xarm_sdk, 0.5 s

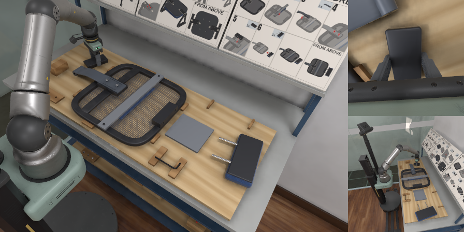R 588 315 775, 0 0 -100, 32 95 0, 55. Base. Camera -154 -607 1628, 58 34 -74, 55 -83 5
arm.set_servo_cartesian([587.8, 315.3, 775.4, -179.7, -0.2, 161.4])
arm.set_gripper_position(426)
base.move(0.0, 0.0, 0.0)

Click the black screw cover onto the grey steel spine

arm.set_servo_cartesian([581.1, 303.3, 821.4, -179.9, 0.2, 156.9])
arm.set_gripper_position(267)
base.move(0.0, 0.1, 0.0)
